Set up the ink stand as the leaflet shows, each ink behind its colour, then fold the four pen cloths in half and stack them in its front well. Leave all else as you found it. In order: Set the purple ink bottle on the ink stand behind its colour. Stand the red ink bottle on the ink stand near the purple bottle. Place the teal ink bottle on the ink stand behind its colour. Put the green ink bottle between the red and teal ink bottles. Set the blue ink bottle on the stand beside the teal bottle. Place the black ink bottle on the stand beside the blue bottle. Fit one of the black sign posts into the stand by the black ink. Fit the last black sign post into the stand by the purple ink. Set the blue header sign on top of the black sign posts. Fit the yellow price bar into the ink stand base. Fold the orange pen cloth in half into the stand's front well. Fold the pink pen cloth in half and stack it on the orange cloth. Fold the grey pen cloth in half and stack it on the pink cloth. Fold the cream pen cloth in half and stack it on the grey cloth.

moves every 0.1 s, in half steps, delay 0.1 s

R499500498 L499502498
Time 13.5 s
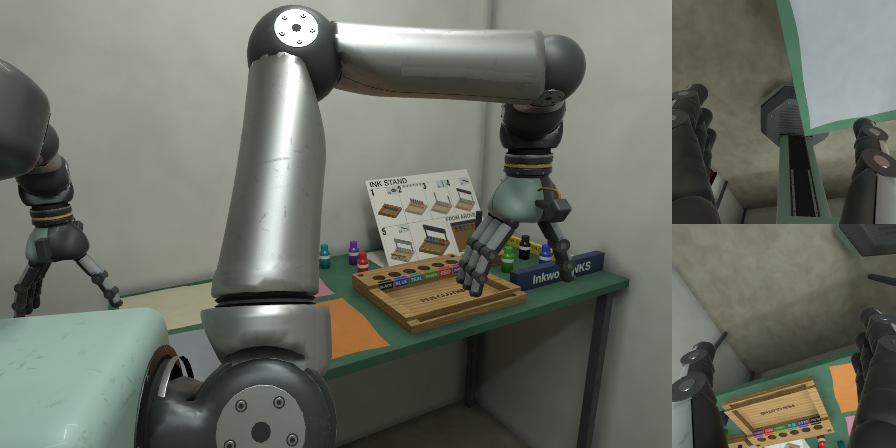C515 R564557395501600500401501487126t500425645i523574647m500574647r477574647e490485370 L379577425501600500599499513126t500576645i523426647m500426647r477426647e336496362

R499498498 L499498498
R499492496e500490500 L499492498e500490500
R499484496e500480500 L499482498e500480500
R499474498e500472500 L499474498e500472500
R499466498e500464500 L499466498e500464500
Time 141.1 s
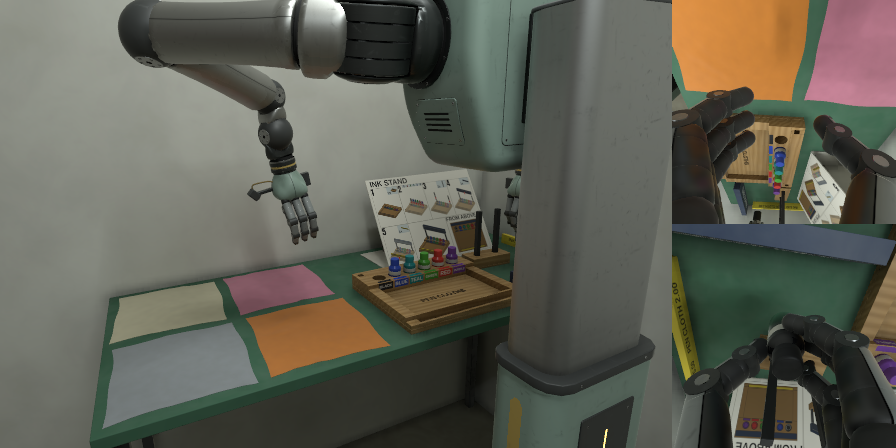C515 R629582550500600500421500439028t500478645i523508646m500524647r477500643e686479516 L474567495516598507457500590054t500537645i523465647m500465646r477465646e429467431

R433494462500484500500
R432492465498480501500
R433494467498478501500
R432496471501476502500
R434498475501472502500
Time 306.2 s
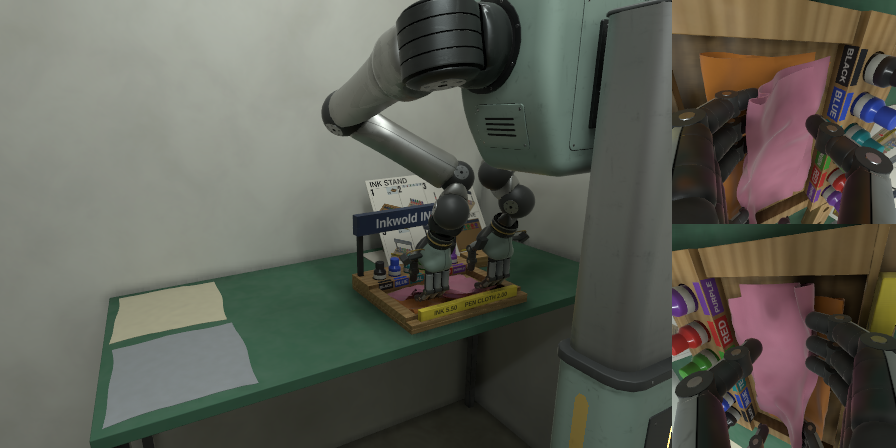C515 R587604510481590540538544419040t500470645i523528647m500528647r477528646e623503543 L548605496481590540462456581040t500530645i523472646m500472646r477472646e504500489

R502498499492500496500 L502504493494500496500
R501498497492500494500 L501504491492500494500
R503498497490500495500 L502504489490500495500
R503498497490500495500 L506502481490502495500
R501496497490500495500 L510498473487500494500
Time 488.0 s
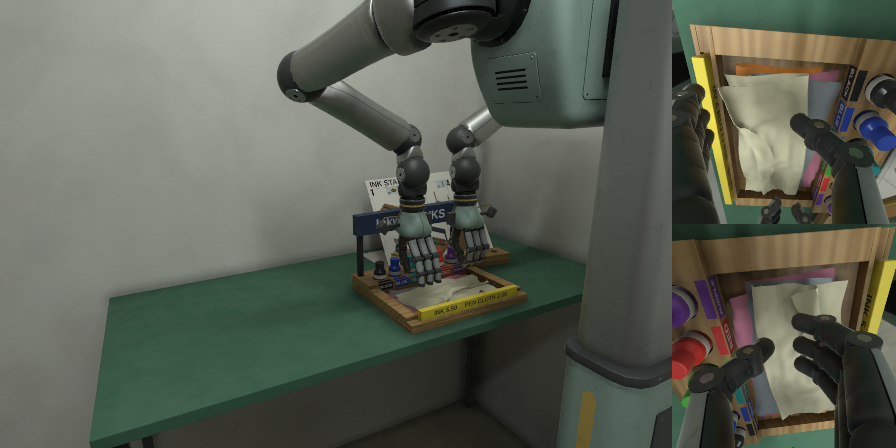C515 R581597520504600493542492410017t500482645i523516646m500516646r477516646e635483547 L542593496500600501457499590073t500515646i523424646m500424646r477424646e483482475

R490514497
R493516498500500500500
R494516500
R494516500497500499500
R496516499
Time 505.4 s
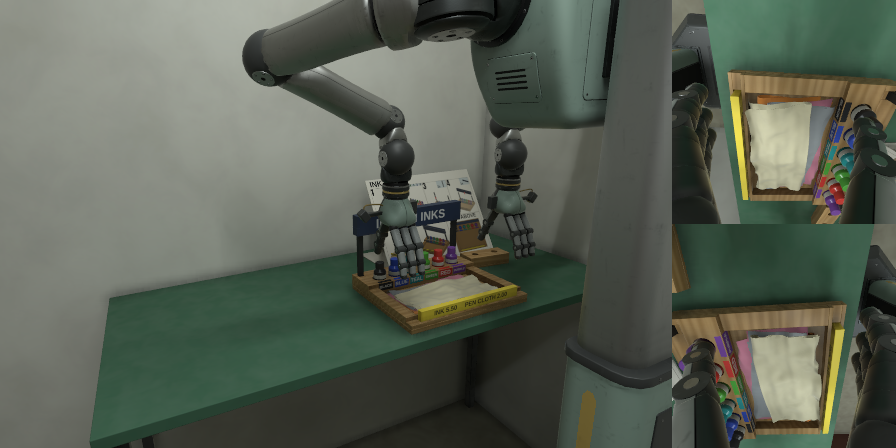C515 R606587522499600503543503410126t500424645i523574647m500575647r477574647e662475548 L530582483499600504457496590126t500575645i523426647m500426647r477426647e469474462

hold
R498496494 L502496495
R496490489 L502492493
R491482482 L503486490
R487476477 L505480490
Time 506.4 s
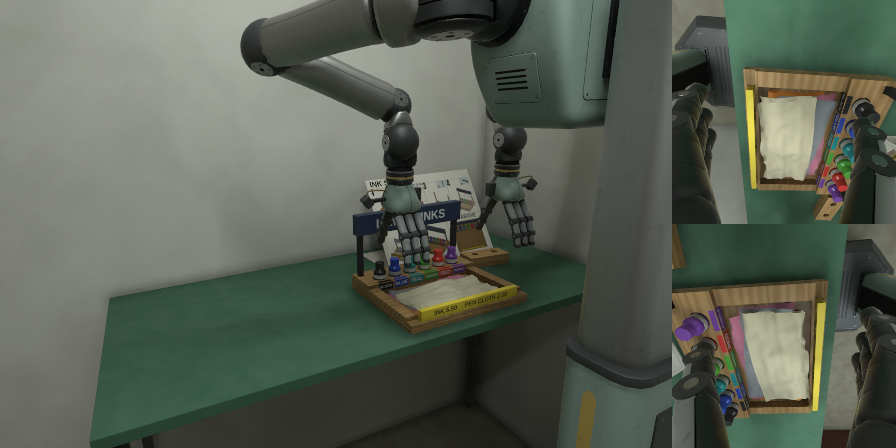C515 R601576513498600503543503410126t500424645i523574647m500574647r477574647e655471549 L532573479499600503457497590126t500575645i523426647m500426647r477426647e469470462

R483464470 L507472485
R485466469 L507472485e502474506
R485466471 L507472485
R487470475 L508476487
R488476479e468476501 L507482489
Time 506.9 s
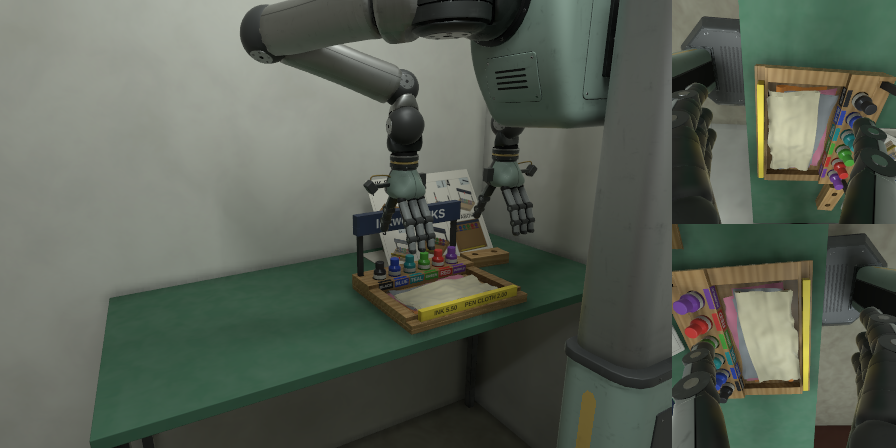C515 R596566505498600503543504410126t500424645i523574647m500574647r477574647e645466550 L533565475499600503457497590126t500575645i523426647m500426647r477426647e469464463

R492484484e472474499 L504488492
R496490489e479474501 L502492495
R498496494 L503496497
hold
L501502497
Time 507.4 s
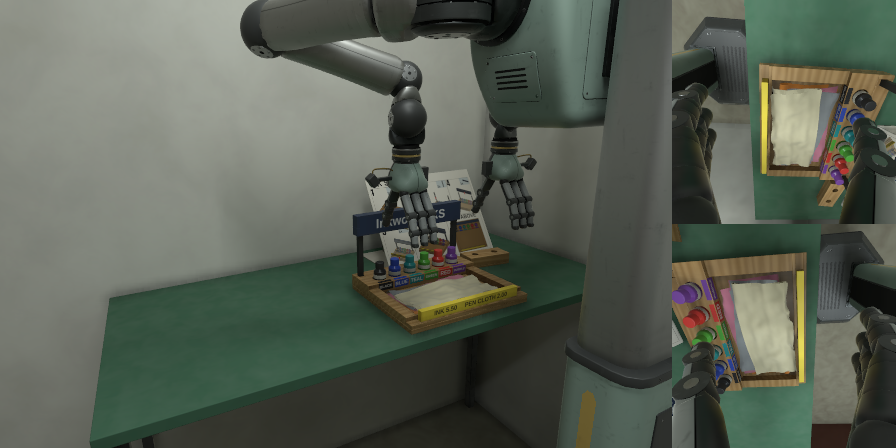C515 R594562502499600503543503410126t500424645i523574647m500574647r477574647e638461550 L534562474499600503457497590126t500575645i523426647m500426647r477426647e469461463

hold
hold
hold
hold
hold
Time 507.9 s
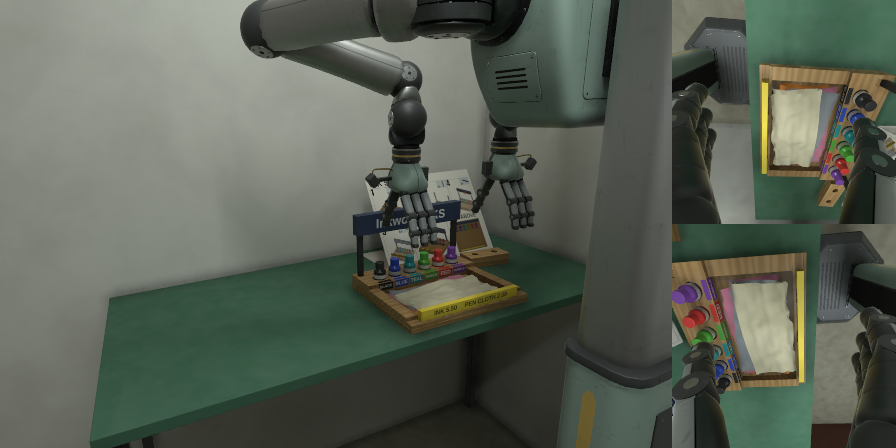C515 R594562502499600503543503410126t500424645i523574647m500574647r477574647e639461550 L534562474499600503457497590126t500575645i523426647m500426647r477426647e469461463

hold
hold
hold
hold
hold
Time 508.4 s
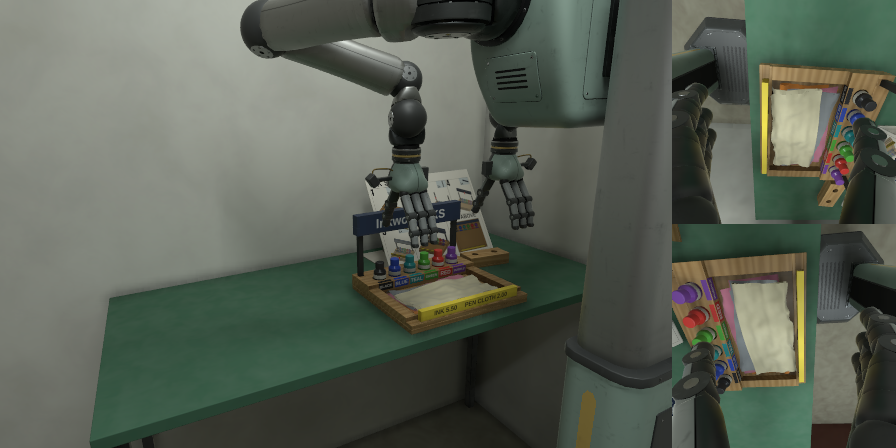C515 R594562502499600503543503410126t500424645i523574647m500574647r477574647e639461550 L534562474499600503457497590126t500575645i523426647m500426647r477426647e469461463

done
